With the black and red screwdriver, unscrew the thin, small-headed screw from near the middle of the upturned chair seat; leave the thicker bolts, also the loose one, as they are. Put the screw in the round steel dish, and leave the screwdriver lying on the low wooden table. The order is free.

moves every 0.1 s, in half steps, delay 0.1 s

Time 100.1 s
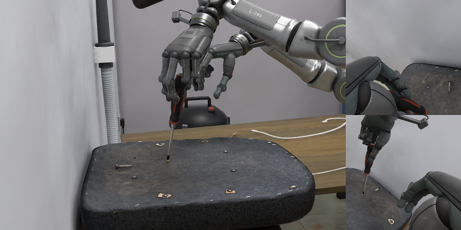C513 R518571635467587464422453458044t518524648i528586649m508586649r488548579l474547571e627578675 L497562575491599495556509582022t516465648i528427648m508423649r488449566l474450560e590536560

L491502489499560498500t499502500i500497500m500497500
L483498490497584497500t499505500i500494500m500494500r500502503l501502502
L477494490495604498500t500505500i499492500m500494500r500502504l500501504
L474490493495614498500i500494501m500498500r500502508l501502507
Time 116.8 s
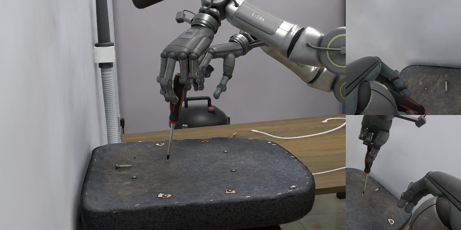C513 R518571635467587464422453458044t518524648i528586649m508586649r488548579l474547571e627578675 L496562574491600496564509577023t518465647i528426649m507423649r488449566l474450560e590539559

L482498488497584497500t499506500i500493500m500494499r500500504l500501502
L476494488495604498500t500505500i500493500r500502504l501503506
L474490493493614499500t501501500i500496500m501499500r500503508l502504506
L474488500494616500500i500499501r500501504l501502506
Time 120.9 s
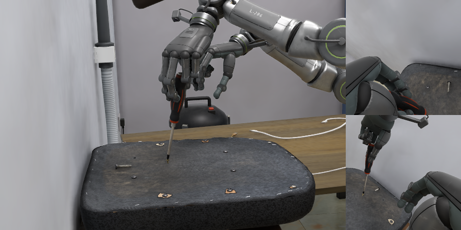C513 R518571635467587464422453458044t518524648i528586649m508586649r488548579l474547571e627578675 L497561575491599495551509586019t516463648i528429648m507425649r488449567l474450561e590535561

hold
Lt505474491i498510497
hold
L507508495
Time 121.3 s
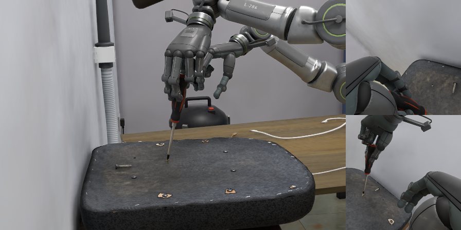C513 R518571635467587464422453458044t518524648i528586649m508586649r488548579l474547571e627578675 L497561576492599494540509591019t517463648i528429649m507425649r488449567l474450561e590524565

hold
hold
hold
L504508494499514498500t502487496i499505498m500507497
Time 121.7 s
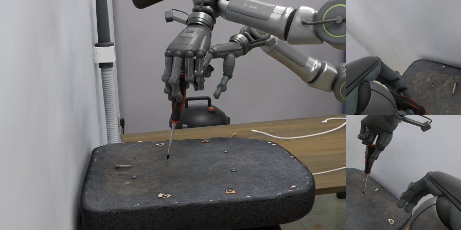C513 R518571635467587464422453458044t518524648i528586649m508586649r488548579l474547571e627578675 L497561576492599494540509591019t517463648i528429649m507425649r488449567l474450561e590524565

L501508491499526498500t499500500i500501500m500501500
L499508487499536498500t500501500i500499500m500499500
L496506484499540498500
L497506486499542498500t501500500i500499500m500499500
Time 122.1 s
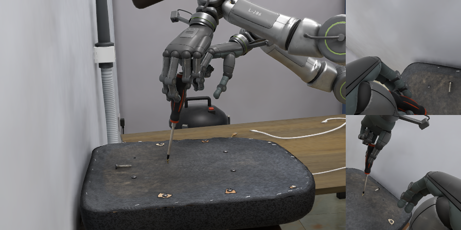C513 R518571635467587464422453458044t518524648i528586649m508586649r488548579l474547571e627578675 L497562575491599495553509584022t517465648i529427649m507423649r488449567l474450561e590533562

L497502486499542498500t500501500i500499500m500499500
L491500489499560496500t500505500i500495500m500495500r500500501l500500501
L482496488496584495500t500506500i499491500m500495500r500501502l500501502
L477494490495604498500i499491500r500503507l501502506
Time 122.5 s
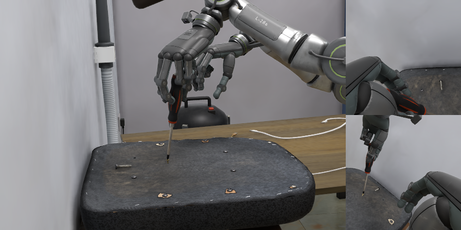C513 R518571635467587464422453458044t518524648i528586649m508586649r488548579l474547571e627578675 L495562573492600497576508564028t517468648i529424649m507420649r488449567l474450561e591544556

L474490493495614498500t500501500i500496500m500499500r500502504l501501504
L476490499496616500500r500503505l501502506
L478488505496614501500i500502500r500502504l501501505
L481490507497610503500
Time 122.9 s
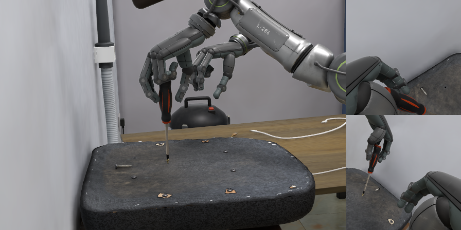C513 R518571635467587464422453458044t518524648i528586649m508586649r488548579l474547571e627578675 L491561573492600498600508502035t517471648i528418649m507418649r488452574l474453567e589549542

L487492510497602503500r500500503
L489492511497596503500l500500501
L493494509499582503500r500499502
L496494506501554504500
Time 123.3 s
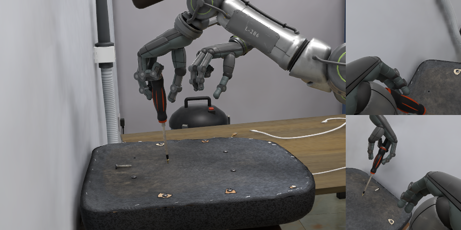C513 R518571635467587464422453458044t518524648i528586649m508586649r488548579l474547571e627578675 L488561575491600500582507444034t517470648i528419649m507418649r488453577l475453571e586544532

hold
hold
hold
hold
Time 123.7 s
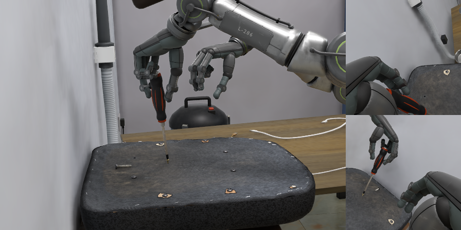C513 R518571635467587464422453458044t518524648i528586649m508586649r488548579l474547571e627578675 L487560575490599502572509431034t517470648i528419649m507418649r488452578l475453571e584538530

Lt500498500i500502500m500502500
Lt500495500i500506500m500506500
Lt500491500i500509500m500509500
Lt500491500i500505500m500505500
Lt500501500i500505500m500499500
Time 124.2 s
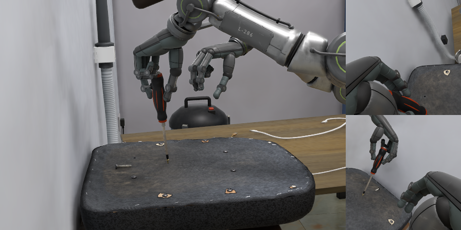C513 R518571635468587464422453458044t518524648i528586649m508586649r488548579l474547571e627578675 L487560575490599503572509431024t517466648i528425649m507423650r488452578l475453571e584539530

Lt501493498i500503499m500504498
Lt502484495i499508497m500510496r500499497l500500497
Lt503477493i498509497m500512496r500500496l501500497
Lt502481495i498508498m500509497l501499497
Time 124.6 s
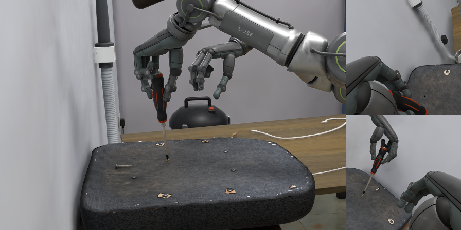C513 R518571635468587464422453458044t518524648i528586649m508586649r488548579l474547571e627578675 L487560575490599502572509431022t518465648i528427649m507424649r488452577l474453569e584539530

L504500500m500509497r500500497l501499497
L504504499500490500500i499509497r500500497l501499497
L507506495501464497500t502481494m500510496r500500497
L510508492503436497500t502479493i499510496m499511495r500499497l500500497
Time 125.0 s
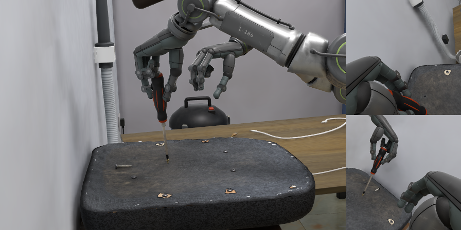C513 R518571635467587464422453458044t518524648i528586649m508586649r488548579l474547571e627578675 L487560575490599502574509433022t517465648i528427649m508424649r488452573l475452566e584539530

L513510490503418497500t503476492i498511496m499513495r500499497
L517510489504406499500t505474491i498512496m499513495r500499497l500500497
L519508488506398498500t507474491r500499497l500499498
L524508490506390500500t508475492l500499498
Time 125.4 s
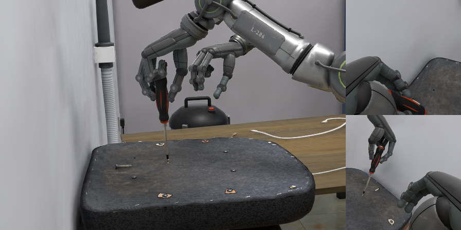C513 R518571635467587464422453458044t518524648i528586649m508586649r488548579l474547571e627578675 L489561573491600500597509476020t514464647i529428648m507424649r489451569l475452562e587548534

L527508493506384500500r499499498l500499499
L532508500504380500500
L533508506504380500500t509475492r499498499l500499499
L530508510501398502500
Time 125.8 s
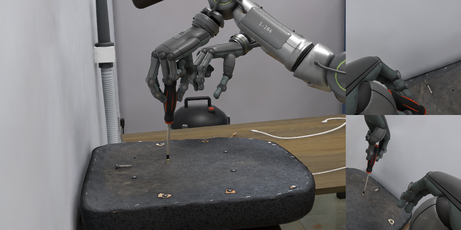C513 R518571635467587464422453458044t518524648i528586649m508586649r488548579l474547571e627578675 L493561572491600500590508543020t514464647i529428648m507424649r488450567l474451561e590550546

L522508511498422501500
L515508509498444501500
L512506508500454500500t510474491i497512496
L512508508500456500500
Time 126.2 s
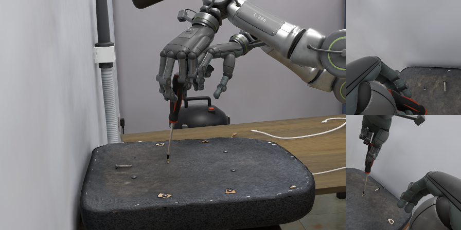C513 R518571635467587464422453458044t518524648i528586649m508586649r488548579l474547571e627578675 L496561574491599496562509578020t515464647i529428648m507425649r488449567l474450560e590540558

L510508509499456498500
L509508505499464498500
L509508501
hold
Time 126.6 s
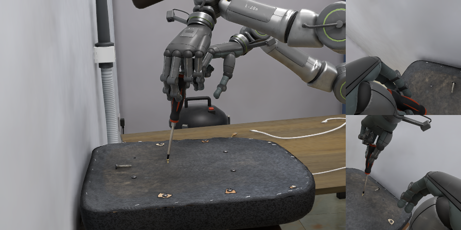C513 R518571635467587464422453458044t518524648i528586649m508586649r488548579l474547571e627578675 L497561576492599494542509590020t516463647i529427649m507425649r488449567l474450560e590526564

hold
hold
hold
L502506495499512498500t505487496i498507498m500507497
L501506491499526498500t499500500i500501500m500501500
